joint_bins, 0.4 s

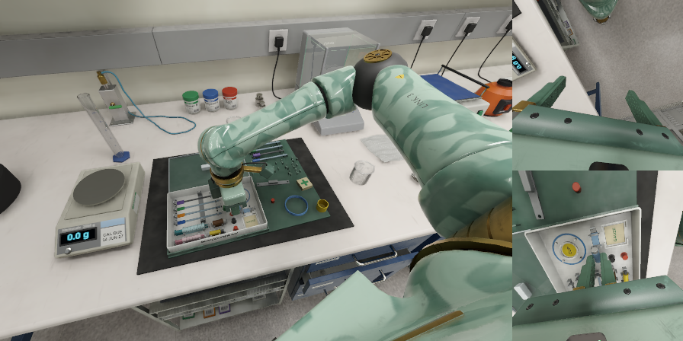R joints 100 37 -111 111 108 -87 26, 437 -161 39, -1 -3 -100, -96 26 0, 12. L joints 147 86 -120 128 -122 129 -149, 342 382 237, 0 -1 -100, -57 82 0, 110. Torso joints 298. Base. Camera 149 -43 507, 57 -37 -73, -54 -84 0

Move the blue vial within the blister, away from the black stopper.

130 153 140 145 125 140 115 18 128 128 128 128 128 128 128 255 128 128 128 128
